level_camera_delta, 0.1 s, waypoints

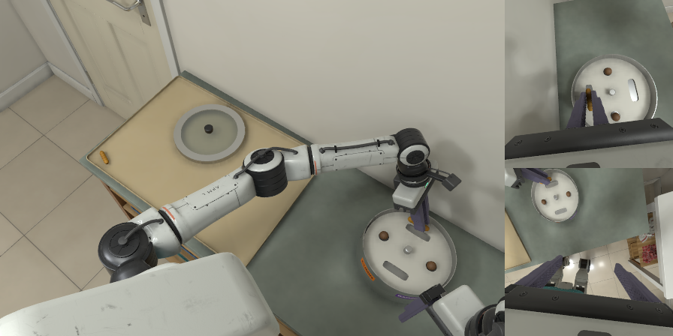R 261 653 63, 0 100 0, 46 0 -89, 128. L 391 890 386, 34 91 -26, -61 0 -80, 13. Base. Camera 1808, -2 85 53, 100 3 0

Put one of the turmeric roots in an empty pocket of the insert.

R500500500500500500500 L508500494500501500487 B500500500
